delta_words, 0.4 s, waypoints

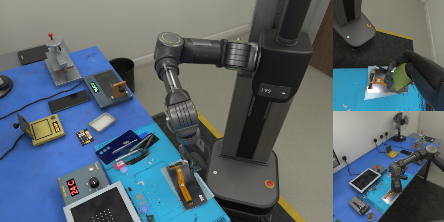R 63 686 496, -40 91 5, 90 41 -14, 0, tips 18 42 97, 23 56 95, 7 50 61, -12 48 55, -26 45 51. Camera 1502, -1 69 73, 100 1 0

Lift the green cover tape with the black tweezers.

R right 9 down 11 near 7 tipnear 2 ccw 16 tipleft 5t505514489i502489491m500500500r500500501l500500500
